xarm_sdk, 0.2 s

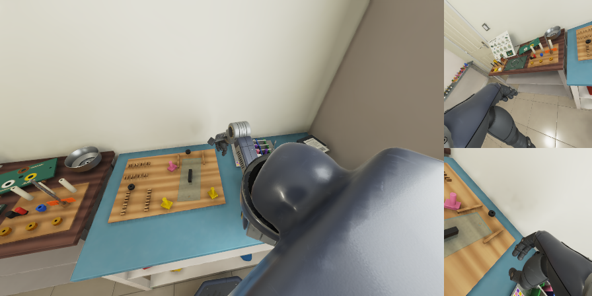R 432 -509 122, 1 0 -100, 90 -44 1, 23, tips 15 28 124, 24 66 125, 7 66 125, -10 40 65, -22 39 59. L 354 394 373, 0 0 -100, -100 0 0, 96, tips 15 12 123, 21 -106 124, 4 -106 125, -13 -107 122, -28 -104 102. Base. Head -52 44. Camera 83 -64 693, 44 -57 -70, -79 -62 0
right.set_servo_cartesian([432.4, -508.7, 122.3, 179.5, -0.3, 63.9])
right.set_gripper_position(200)
right.move_thumb(14.9, 28.2, 124.0)
right.move_index(23.6, 66.0, 125.3)
right.move_middle(6.6, 65.6, 125.1)
right.move_ring(-9.7, 40.0, 65.3)
right.move_little(-21.5, 39.3, 59.4)
left.set_servo_cartesian([354.3, 394.2, 373.5, 179.8, 0.0, -90.1])
left.set_gripper_position(850)
left.move_thumb(15.1, 12.1, 123.1)
left.move_index(21.1, -105.7, 124.2)
left.move_middle(4.0, -106.2, 125.3)
left.move_ring(-12.5, -106.9, 121.6)
left.move_little(-28.1, -104.4, 102.2)
base.move(0.0, 0.0, 0.0)
head.move(-51.9, 44.0)

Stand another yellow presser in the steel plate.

right.set_servo_cartesian([441.2, -455.3, 121.9, 179.5, -0.2, 61.4])
right.set_gripper_position(201)
right.move_thumb(14.8, 28.1, 124.0)
right.move_index(23.6, 66.1, 125.3)
right.move_middle(6.6, 65.7, 125.1)
right.move_ring(-9.7, 40.5, 66.2)
right.move_little(-20.8, 38.8, 59.5)
left.set_servo_cartesian([354.3, 394.1, 373.7, 179.9, 0.0, -90.1])
base.move(-0.1, 0.1, 0.0)
